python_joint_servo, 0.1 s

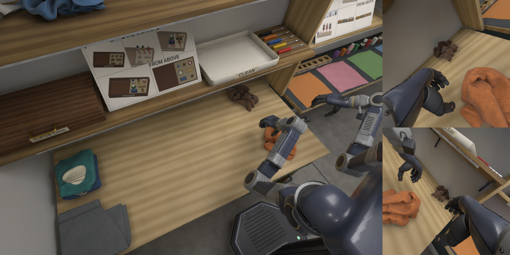R joints 45 19 4 106 51 -102 -55, 427 -355 205, 25 13 -96, 85 45 28, 69, tips 15 5 124, 21 89 125, 4 89 125, -12 90 122, -27 89 109. L joints -15 36 -46 82 -5 -85 54, 478 -101 119, 0 0 -100, -99 10 0, 45, tips 15 -17 125, 21 -77 125, 4 -77 125, -13 -77 121, -28 -79 109. Torso joints 676. Base. Camera 118 536 1063, 50 -23 -84, -44 -90 -1
right.servo_j([0.790, 0.325, 0.077, 1.855, 0.899, -1.779, -0.965])
right.gripper.move(0.069)
right.move_thumb(0.015, 0.005, 0.124)
right.move_index(0.021, 0.089, 0.125)
right.move_middle(0.004, 0.089, 0.125)
right.move_ring(-0.012, 0.090, 0.122)
right.move_little(-0.027, 0.089, 0.109)
left.servo_j([-0.262, 0.625, -0.800, 1.423, -0.081, -1.484, 0.937])
left.gripper.move(0.045)
left.move_thumb(0.015, -0.017, 0.125)
left.move_index(0.021, -0.077, 0.125)
left.move_middle(0.004, -0.077, 0.125)
left.move_ring(-0.013, -0.077, 0.121)
left.move_little(-0.028, -0.079, 0.109)
torso.move(0.676)
base.move(0.000, 0.000, 0.000)

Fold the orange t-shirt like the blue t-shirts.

right.servo_j([0.870, 0.394, 0.060, 1.763, 0.913, -1.827, -1.025])
right.gripper.move(0.070)
left.servo_j([-0.298, 0.615, -0.807, 1.340, -0.102, -1.408, 0.986])
left.move_index(0.021, -0.076, 0.125)
left.move_ring(-0.013, -0.078, 0.121)
left.move_little(-0.028, -0.080, 0.109)
